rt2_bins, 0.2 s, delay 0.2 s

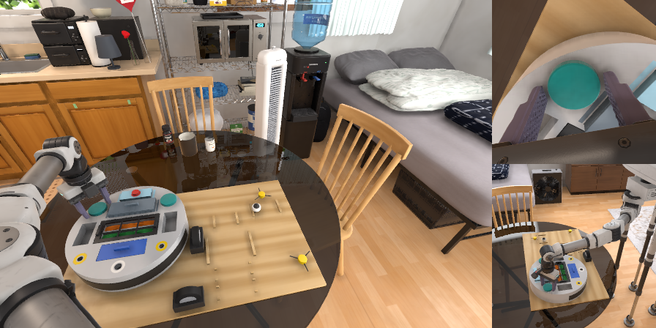R 888 227 96, 0 0 -100, 57 -82 0, 62. Base. Camera 250 -32 656, 73 -30 -61, -37 -93 0

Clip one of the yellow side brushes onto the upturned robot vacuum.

0 127 124 144 128 128 126 111 128 128 128
